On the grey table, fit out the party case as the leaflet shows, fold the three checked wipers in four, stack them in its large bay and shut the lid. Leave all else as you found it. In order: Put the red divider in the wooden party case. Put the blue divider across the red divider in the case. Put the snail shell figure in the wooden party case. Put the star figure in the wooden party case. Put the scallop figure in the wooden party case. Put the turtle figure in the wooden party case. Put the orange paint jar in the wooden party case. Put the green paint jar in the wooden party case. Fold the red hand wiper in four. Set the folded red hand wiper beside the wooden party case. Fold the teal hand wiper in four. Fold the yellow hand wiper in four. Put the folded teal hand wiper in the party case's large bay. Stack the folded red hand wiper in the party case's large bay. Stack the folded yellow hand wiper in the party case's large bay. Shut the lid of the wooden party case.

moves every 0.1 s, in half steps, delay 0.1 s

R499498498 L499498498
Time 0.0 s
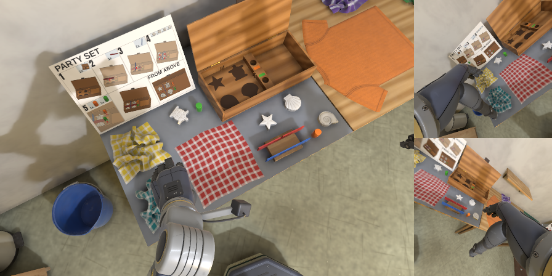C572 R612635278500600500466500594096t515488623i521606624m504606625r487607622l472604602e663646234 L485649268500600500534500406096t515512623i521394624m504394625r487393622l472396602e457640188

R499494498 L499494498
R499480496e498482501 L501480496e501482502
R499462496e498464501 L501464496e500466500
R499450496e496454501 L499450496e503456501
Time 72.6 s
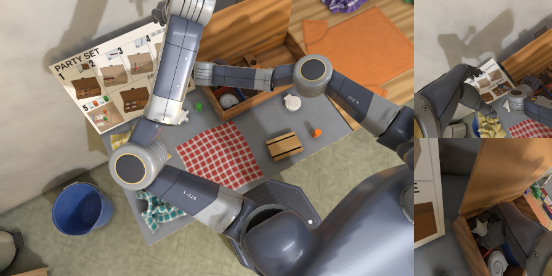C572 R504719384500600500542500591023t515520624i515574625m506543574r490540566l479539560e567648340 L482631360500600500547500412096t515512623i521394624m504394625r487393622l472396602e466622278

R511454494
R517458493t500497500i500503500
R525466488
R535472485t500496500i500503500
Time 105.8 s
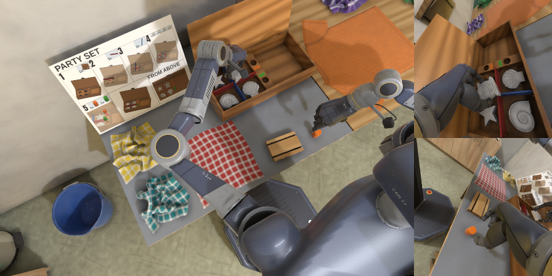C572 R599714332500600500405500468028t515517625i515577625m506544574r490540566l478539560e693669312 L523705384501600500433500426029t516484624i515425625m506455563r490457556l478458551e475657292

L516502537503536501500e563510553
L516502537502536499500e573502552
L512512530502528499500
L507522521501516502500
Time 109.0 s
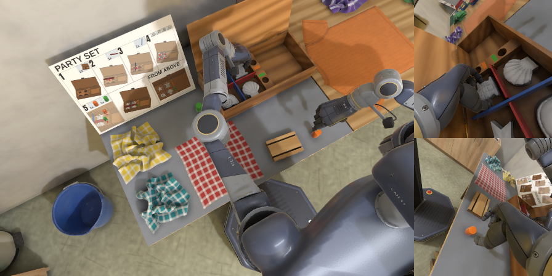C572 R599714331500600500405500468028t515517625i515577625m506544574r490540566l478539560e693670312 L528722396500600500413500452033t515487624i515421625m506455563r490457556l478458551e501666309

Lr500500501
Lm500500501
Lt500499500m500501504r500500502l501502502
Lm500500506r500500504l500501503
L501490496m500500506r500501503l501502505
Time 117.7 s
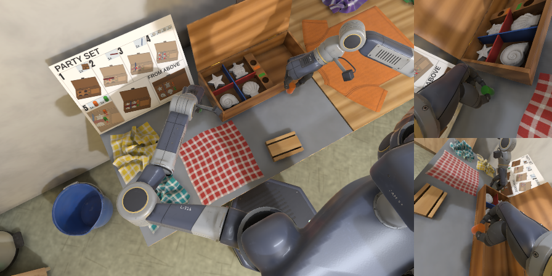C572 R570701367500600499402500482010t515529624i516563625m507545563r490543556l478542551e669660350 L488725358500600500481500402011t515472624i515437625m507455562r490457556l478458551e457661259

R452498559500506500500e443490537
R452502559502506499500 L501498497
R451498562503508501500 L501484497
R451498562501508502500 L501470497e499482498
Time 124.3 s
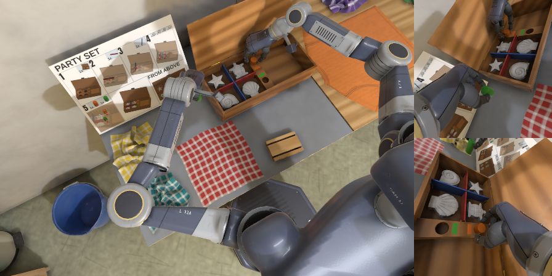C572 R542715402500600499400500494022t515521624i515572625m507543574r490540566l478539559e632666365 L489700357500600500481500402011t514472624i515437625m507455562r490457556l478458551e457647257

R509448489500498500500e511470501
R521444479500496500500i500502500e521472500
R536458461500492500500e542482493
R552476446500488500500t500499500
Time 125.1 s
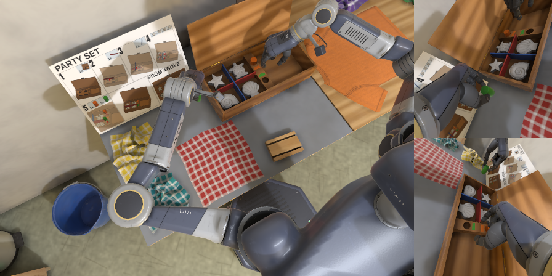C572 R558701386500600501401500483026t515519624i515575625m507544574r490540566l479539559e650660361 L489700357500600500481500402011t514472624i515437625m507455562r490457556l478458551e457647257

R560490437497488499500
R560490437497488499500e553504468
R557492434498486501500e554506464
R553494430500486500500e549508463
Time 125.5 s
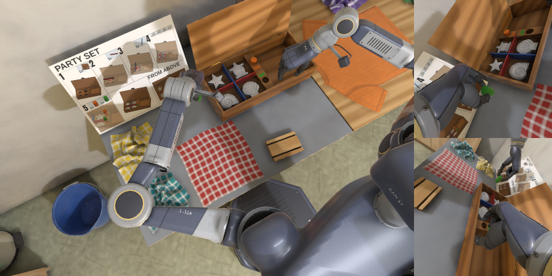C572 R571700373500600500403500474027t515518624i515576625m507544574r490540566l479539559e663661354 L489700357500600500481500402011t514472624i515437625m507455562r490457556l478458551e457647258

R550496427499488498500e549508461
R548498426499488498500e544508461
R547498424498488501500e541506458
R545500425498488501500
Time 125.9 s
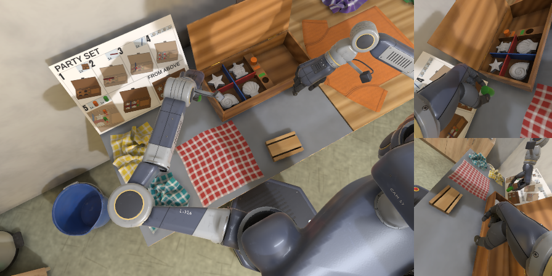C572 R582699357500600500406500465027t515518624i515576625m507544574r490540566l479539559e674662345 L489700357500600500481500402011t514472624i515437625m507455562r490457556l478458551e457647258

R541500432500488500500
R536498442500490500500
R528498455499492498500e521502472
R517500469497494499500e512498484
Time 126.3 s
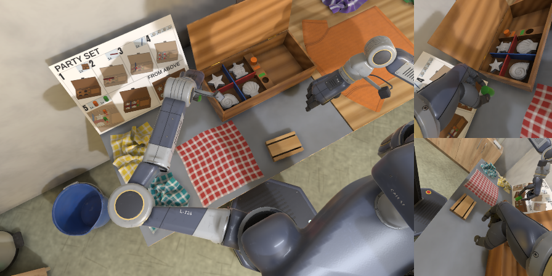C572 R590699343500600500409500457027t515518624i515576625m507544574r490540566l479539559e683665335 L489700357500600500481500402011t514472624i515437625m507455562r490457556l478458551e457647258

R510500484
hold
Lt503487496i502512496
hold
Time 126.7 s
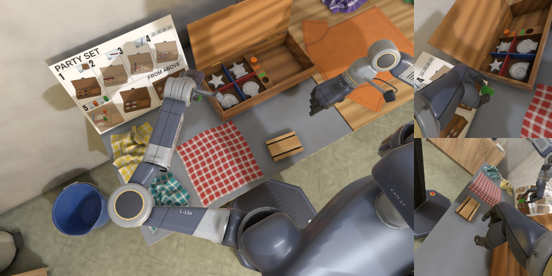C572 R592699341500600499410500456027t515518624i515576625m507544574r490540566l479539559e685665332 L489700357500600500481500402011t515472624i515437625m507455562r490457556l478458551e457647258

hold
Lt500488497
L509498501
L523498507500502500500
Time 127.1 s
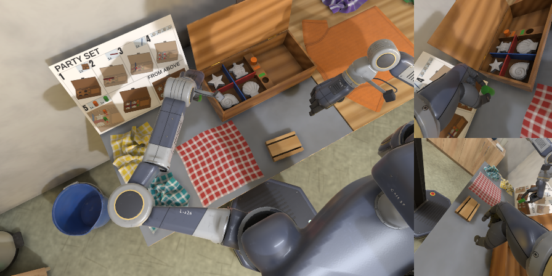C572 R592699341500600499410500456027t515518624i515576625m507544574r490540566l479539559e685665332 L489700357500600500481500402011t516472624i515437625m507455562r490457556l478458551e457647258

L543498516500506500500
L562498524501508502500
L574498527501506502500e519490553
L576498528500506500500e521488552
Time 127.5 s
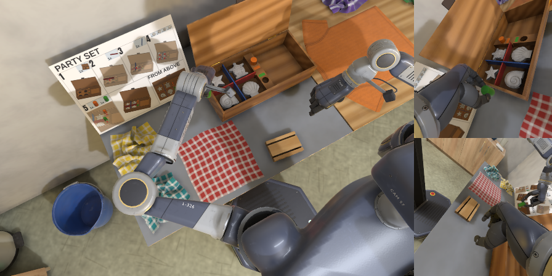C572 R592699341500600499410500456027t515518624i515576625m507544574r490540566l479539559e685665332 L500700362500600500477500403011t516472624i515437625m507455562r490457556l478458551e459647264

L576496528502508499500e523494553
L574498527502508499500e529496558
L574498527500506500500e530498555
L574496529500506500500e535496556
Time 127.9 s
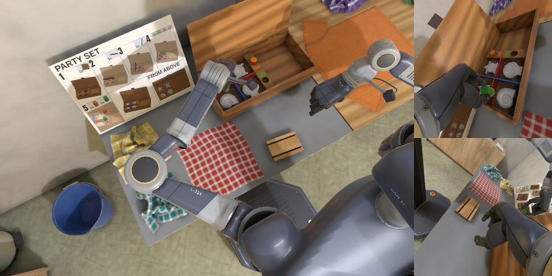C572 R592699341500600499410500456027t515518624i515576625m507544574r490540566l479539559e685665332 L516700368500600500471500404011t516472624i515437625m507455562r490457556l478458551e464645276

L576496528500508500500e536500554
L574496527502508499500e540500554
L574498527502508499500e542504552
L574502527500508500500e546504551
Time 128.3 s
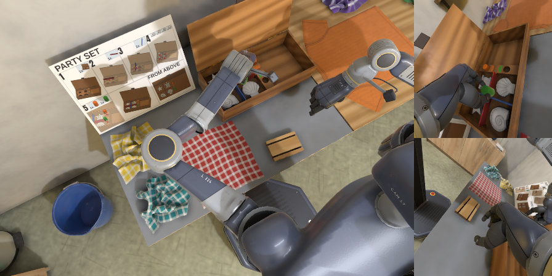C572 R592699341500600499410500456027t515518624i515576625m507544574r490540566l479539559e685665332 L534699376500600500465500406011t516472624i515437625m507455562r490457556l478458551e475644291

R499500496 L573506525500510500500e547508548
L573512525502512499500e548512546
L563520520502512499500
L544530513500508500500t499487497
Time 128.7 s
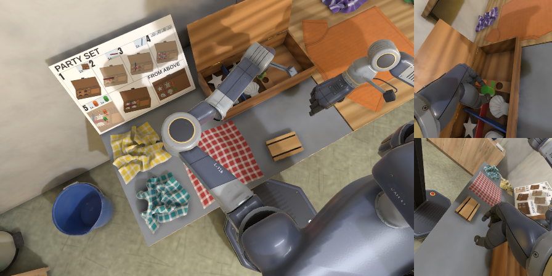C572 R592699341500600499410500456027t515518624i515576625m507544574r490540566l479539559e685665332 L548702381500600500459500409011t516472624i515437625m507455562r490457556l478458551e483645298

L526532509500504500500
L511530503502502499500
L502520499
L501510497
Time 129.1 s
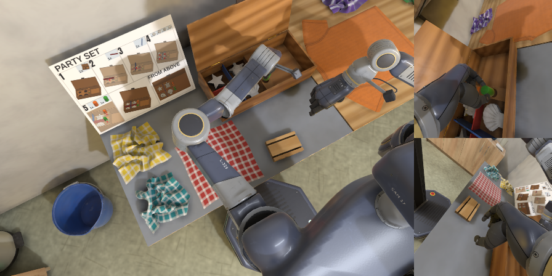C572 R592699341500600499410500456027t515518624i515576625m507544574r490540566l479539559e685665332 L553709383500600500456500410011t514472624i515437625m507455562r490457556l478458551e487651303

hold
hold
hold
L499502496
L498506494
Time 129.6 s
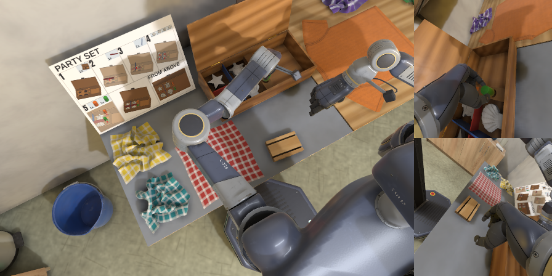C572 R592699341500600499410500456027t515518624i515576625m507544574r490540566l479539559e685665332 L554709383500600501456500410011t514472624i515437625m507455562r490457556l478458551e488651303

L499508496
L499508498
L499510498
L499508496
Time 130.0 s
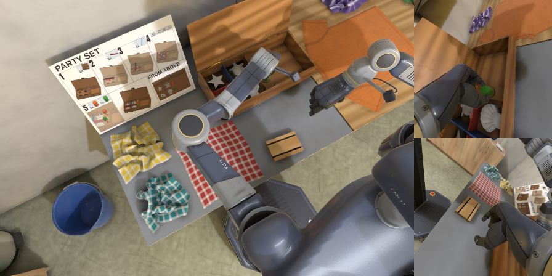C572 R592699341500600499410500456027t515518624i515576625m507544574r490540566l479539559e685665332 L554711383500600501456501410011t514472624i515437625m507455562r490457556l478458551e487652303

L499504496
hold
hold
hold
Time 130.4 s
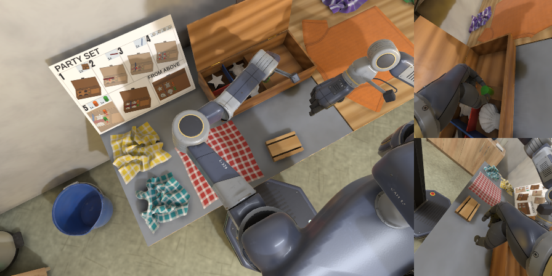C572 R592699341500600499410500456027t515518624i515576625m507544574r490540566l479539559e685665332 L554713383500600501456501410011t514472624i515437625m507455562r490457556l478458551e487653303

L499500498
L499502498
L499506498
L499508496e503502503
L499508496e503502503
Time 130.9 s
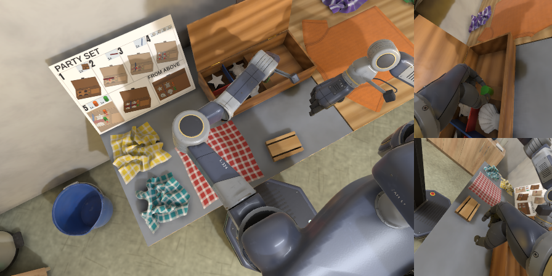C572 R592699341500600499410500456027t515518624i515576625m507544574r490540566l479539559e685665332 L554714383500600501456500410011t514472624i515437625m507455562r490457556l478458551e488653303

L501508496e503500501
L499508498
L499506498
L499504498
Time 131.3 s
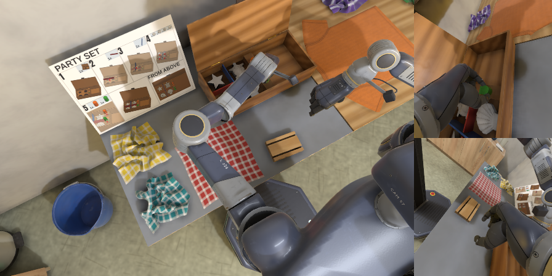C572 R592699341500600499410500456027t515518624i515576625m507544574r490540566l479539559e685665332 L554715383500600501456501410011t514472624i515437625m507455562r490457556l478458551e488653303

L499504496
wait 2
L499502498t502487497
L499500498
hold
L499500496
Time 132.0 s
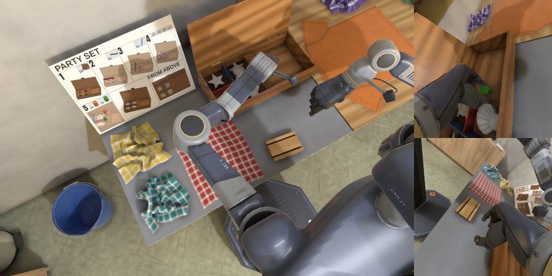C572 R592699341500600499410500456027t515518624i515576625m507544574r490540566l479539559e685665332 L554716383500600501456501410011t515472624i515437625m507455562r490457556l478458551e488653303

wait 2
Lt501490498i502509498
Lt500497499i500503499
Lt500501500i500499500
L499500498t500502500i500498500
Lt500503500i500497500
Lt500504500i500496500
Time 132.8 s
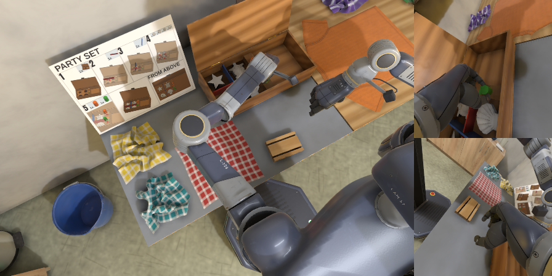C572 R592699341500600499410500456027t515518624i515576625m507544574r490540566l479539559e685665332 L554716383500600501456500410013t515473624i515435625m507455562r490457556l478458551e488653303

Lt500506500i500494500m500501505r500502504l501502502
Lt501504500m500501506r500501504l500501503
Lm500500506r500502507l501502505
Lm500500506r500500504l500500504
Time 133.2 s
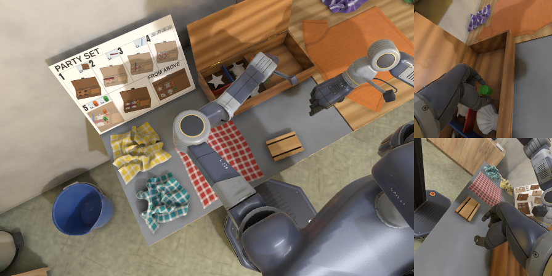C572 R592699341500600499410500456027t515518624i515576625m507544574r490540566l479539559e685665332 L554716383500600501456500410021t515479624i515428625m507456567r490458559l478460554e488653303

Lm500500505r500500503l500500502
Lm500501504r500500502l500500502
Lm500500502r500500502
Lr500500502
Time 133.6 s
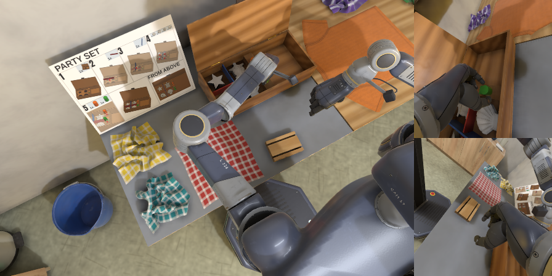C572 R592699341500600499410500456027t515518624i515576625m507544574r490540566l479539559e685665332 L554716383500600501456501410022t515479624i515428625m507457573r490459564l478460557e488653303

Ll501500501
L499496498r500501501
L499488498r500501501l500500501
L499480496
L500468494
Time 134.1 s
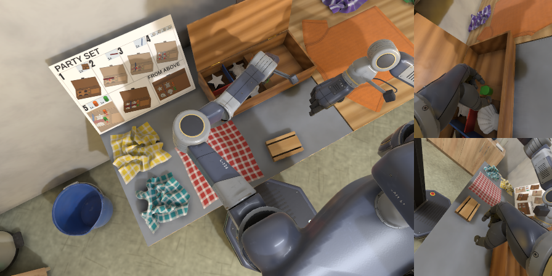C572 R592699341500600499410500456027t515518624i515576625m507544574r490540566l479539559e685665332 L554714383500600501456500410022t515479624i515428625m507456574r490460566l479460559e488653303

L498460494t500501500i500499500
L497458490
L496458487i500498500e494476494
L495462485e494476494
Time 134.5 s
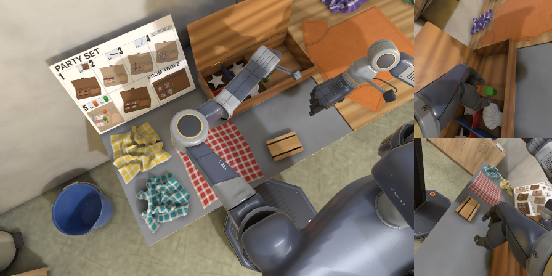C572 R592699341500600499410500456027t515518624i515576625m507544574r490540566l479539559e685665332 L553706382500600501456501410023t515480624i515427626m507456574r490460566l478460559e487650302

L496466487t500501500e494484494
L498476488e497492497
L499484490e499490498
L498490494
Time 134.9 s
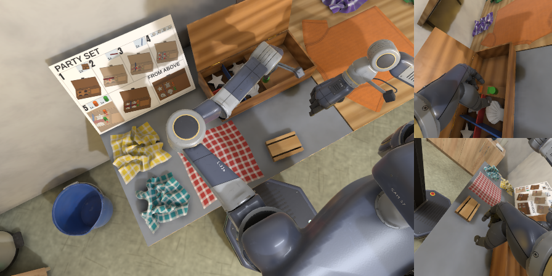C572 R592699341500600499410500456027t515518624i515576625m507544574r490540566l479539559e685665332 L553700380500600501456501410024t515480624i515426626m507456574r490460566l478460559e485646301

hold
hold
hold
B498503500
B493513500
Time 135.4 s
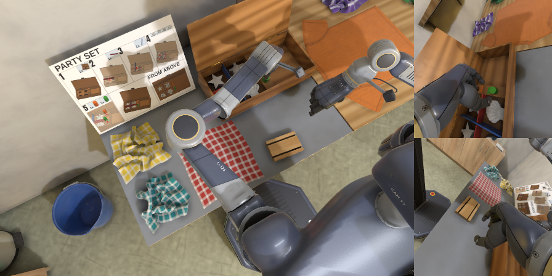C572 R592699341500600499410500456027t515518624i515576625m507544574r490540566l479539559e685665332 L553699379500600501456501410024t515480624i515426626m507456574r490460566l478460559e485644300

B485527500
B478539500
B473546500
R498496492502500499500 B472549500
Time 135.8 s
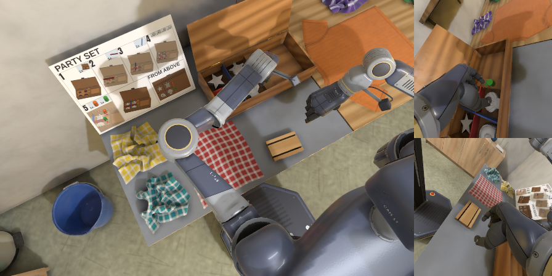C572 R586699332500600499410499456027t515518624i515576625m507544574r490540566l479539559e678665323 L547700370500600500456500410024t515480624i515426626m507456574r490460566l478460559e478644290

B474547500
B478540500
B483529500
B491515500
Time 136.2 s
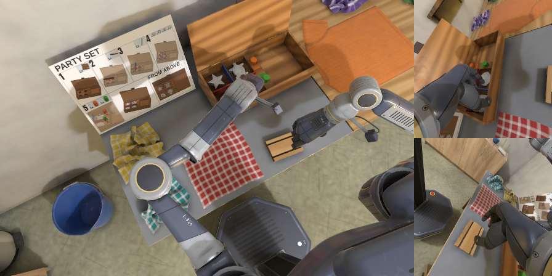C572 R572699309500600500410500456027t515518624i515576625m507544574r490540566l479539559e664665300 L533699348500600501456501410025t515480624i515426626m507456574r490460566l478460559e465645268

hold
hold
hold
hold
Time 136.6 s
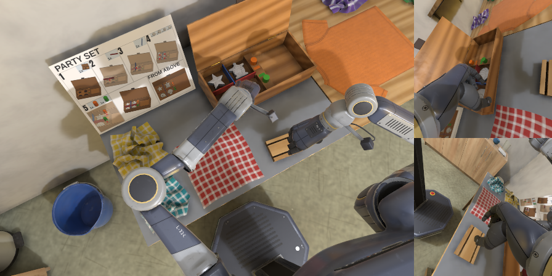C572 R571699308500600500410500456027t515518624i515576625m507544574r490540566l479539559e664665299 L532699346500600501456501410025t515480624i515426626m507456574r490460566l478460559e464645267

hold
hold
hold
hold
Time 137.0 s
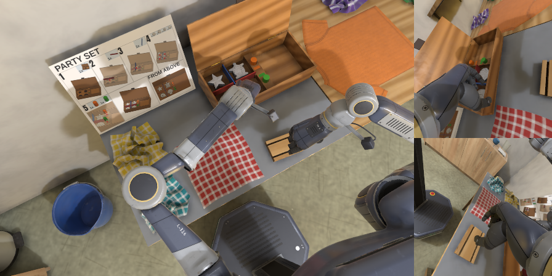C572 R571699307500600500410500456027t515518624i515576625m507544574r490540566l479539559e664665299 L532699346500600501456501410025t515480624i515426626m507456574r490460566l478460559e464644267

hold
hold
Lt500501500i500498500m500500501
Lt500508502i501491502m499499512
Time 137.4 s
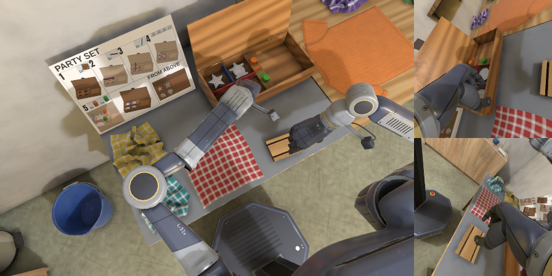C572 R571699308500600499410500456027t515518624i515576625m507544574r490540566l479539559e664665299 L532699346500600501456500410025t515480624i515426626m507456574r490460566l478460559e464644267

Lt500519501i504480501m498490532
Lt500524500i506477500m499462546
Lt500523497i506481497m501441536
Li505488497m502456517
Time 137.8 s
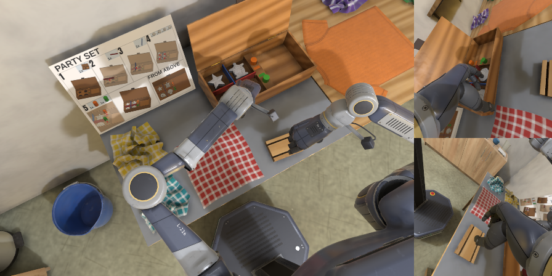C572 R571699308500600500410500456027t515518624i515576625m507544574r490540566l479539559e664665299 L532699346500600501456501410069t515502625i520403626m505434617r490460566l478460559e464644267

Lm501476501
Lm500490499
Lm500493500
hold
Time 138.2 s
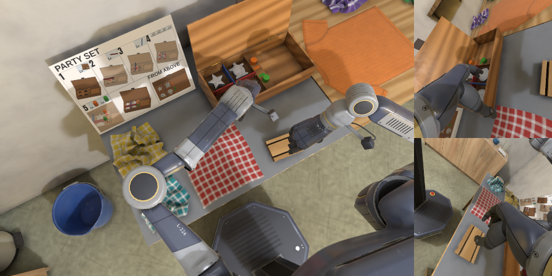C572 R571699308500600500410500456027t515518624i515576625m507544574r490540566l479539559e664665299 L532699346500600501456501410096t515512623i524395624m506396625r490460566l478460559e464644267

hold
Rt500499501i500502501
Rt500493502i502509502m499501512
Rt500483501i504519501m498510532
Rt500476499i506521499m499539546
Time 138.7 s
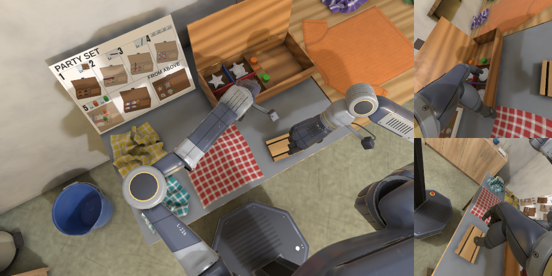C572 R571699308500600500410500456034t515513626i516582627m506543582r490540566l479539559e664665299 L532699346500600501456501410096t515512623i524394624m506394625r490460566l478460559e464644267

Rt500478497i506517498m501559536
Ri505510498m502544517
Ri503506499m501524502
Rm500510499
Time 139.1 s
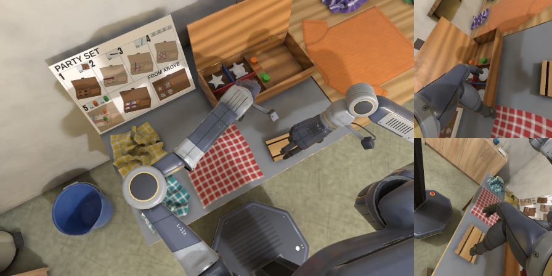C572 R571699308500600500410500456096t515489623i523603625m506598626r490540566l479539559e664665299 L532699346500600501456501410096t515512623i524394624m506394625r490460566l478460559e464644267

hold
Rm500504500
hold
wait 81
R486500490500504500500t500501501i500499501m500498500 L489500491t500499501i500501501m500502500
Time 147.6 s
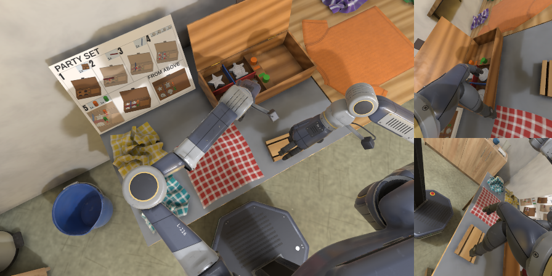C572 R571699308500600500410500456096t515488623i524605624m506607625r490540566l479539559e664665299 L532699346500600501456501410096t515512623i524394624m506394625r490460566l478460559e464644267

R469504483500510500500t500505502i500495501m500496500 L474500483t500495501i500505501m500505500
R452506473500514500500i500496501m500495500 L459500475t500492503i500506502m500502501
R439506467502518499500t500507502i500501500m500499500e473480540 L449502470t500487503i500507502m500503501r500500498l501500499
R434508464502520499500t501512502i500501500m500497501r500500498l500500498e465470547 L444502470t500496500i500504500m500505500r500500501l501501501
